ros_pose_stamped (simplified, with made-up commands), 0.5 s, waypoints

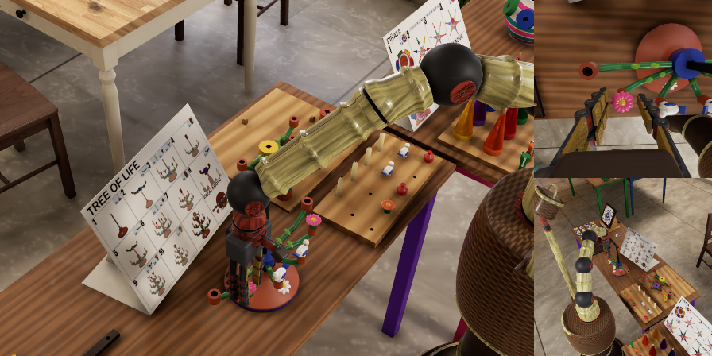R 395 617 150, 0 -2 -100, 15 -99 2, 47. Base. Camera -285 1311 1387, 49 -53 -69, -71 -71 4
pose: {position: {x: 0.3952, y: 0.6166, z: 0.1502}, orientation: {x: 0.997, y: 0.074, z: -0.002, w: 0.010}}
gripper: {position: 0.0469}
base: {forward: 0.0000, left: 0.0000, turn_left: 0.000}

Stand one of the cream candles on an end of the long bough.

pose: {position: {x: 0.3939, y: 0.5984, z: 0.2093}, orientation: {x: 0.997, y: 0.074, z: 0.001, w: 0.008}}
gripper: {position: 0.0309}
base: {forward: 0.0001, left: 0.0001, turn_left: 0.000}
